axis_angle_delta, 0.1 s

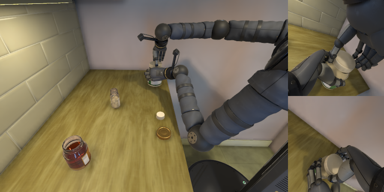R 620 59 136, 0 0 -100, 70 -71 0, 74, tips 14 3 124, 21 93 125, 4 91 125, -12 87 122, -27 90 109. L 617 62 84, 61 -61 -50, -71 -70 -1, 82, tips 16 1 125, 21 -96 126, 4 -96 125, -12 -93 121, -28 -95 107. Camera 113 664 450, 58 -58 -57, -70 -71 1

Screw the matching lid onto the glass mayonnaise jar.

right position: 0.2 0.0 0.0; rotation: 0.00 0.00 1.00 15.0; gripper: 8.5; thumb: 0.1 -0.7 0.0; index: 0.0 0.7 0.0; middle: 0.0 0.7 0.0; ring: 0.0 1.0 0.0; little: 0.0 0.7 -0.2
left position: 0.0 0.0 -0.2; rotation: -0.75 0.66 -0.05 0.3; gripper: 6.7; thumb: -0.1 -4.5 -0.5; index: -0.2 2.2 0.1; middle: 0.1 1.4 0.0; ring: 0.1 0.7 0.0; little: 0.0 0.0 0.0
